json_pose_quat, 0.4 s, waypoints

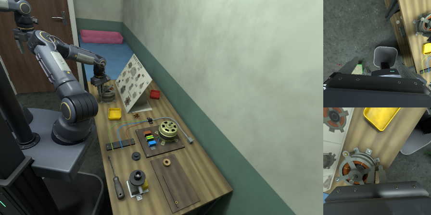R 486 -111 95, 0 -1 -100, -88 48 0, 9. L 381 203 340, 0 0 -100, 0 -100 0, 110. Base. Camera -442 -504 780, 79 -4 -61, 9 -98 18
{"right": {"position": [0.486, -0.111, 0.095], "rotation": [0.004, 0.511, -0.860, 0.004], "gripper": 0.009}, "left": {"position": [0.381, 0.203, 0.340], "rotation": [0.000, -1.000, 0.000, 0.001], "gripper": 0.110}, "base": [0.000, 0.000, 0.000]}

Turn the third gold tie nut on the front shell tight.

{"right": {"position": [0.485, -0.110, 0.095], "rotation": [0.004, 0.515, -0.857, 0.001], "gripper": 0.024}, "left": {"position": [0.381, 0.204, 0.340]}}
